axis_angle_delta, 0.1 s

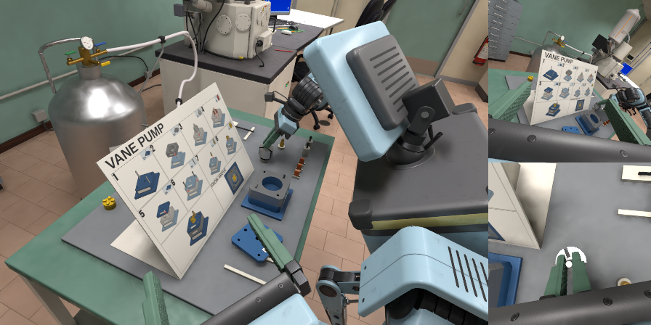R 485 -175 84, 42 15 -90, 34 -94 0, 9. L 389 416 331, 71 -68 -16, -62 -72 32, 110. Base. Camera 312 562 588, 25 -74 -62, -92 -38 9

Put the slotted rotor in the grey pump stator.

right position: -0.7 1.7 2.8; rotation: -0.09 -0.99 0.12 0.2; gripper: 0.0
left position: -0.1 0.0 0.0
base: 0.0 0.0 0.0
